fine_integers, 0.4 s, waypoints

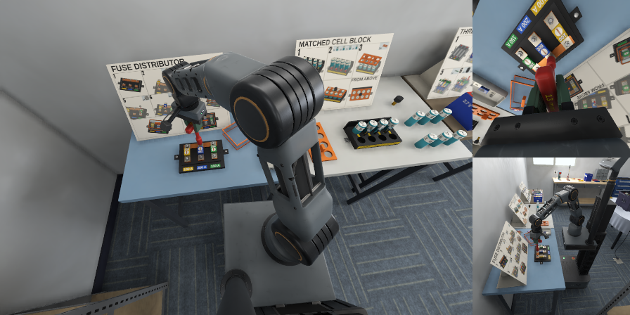R 437 283 151, -1 0 -100, 46 89 0, 20. Base. Head -4 60. Camera 7 162 649, 50 -3 -87, -7 -100 0
43681,28320,15112,-7376,-30491,52,1981,0,0,0,-680,10477

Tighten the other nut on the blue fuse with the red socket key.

43613,28273,14764,-7179,-30541,68,17,14,0,3,-657,10467
